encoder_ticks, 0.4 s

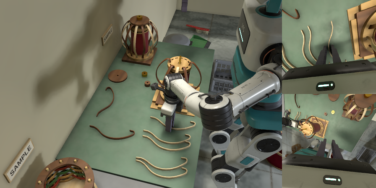R joints 136 57 -104 105 -50 97 51, 376 -223 362, -2 23 -97, 2 -97 -23, 24. L joints 90 46 -113 113 -99 69 -129, 398 201 14, 0 0 -100, -30 -96 0, 20. Torso joints 364. Base. Camera 412 1019 958, 10 -73 -68, -99 -13 -1
3591,2692,859,3247,1477,3149,2625,24,3076,2576,761,3336,920,2835,583,20,364,0,0,2048

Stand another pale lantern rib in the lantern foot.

3591,2692,859,3247,1477,3149,2625,24,3076,2575,761,3335,920,2835,583,0,364,0,0,2048
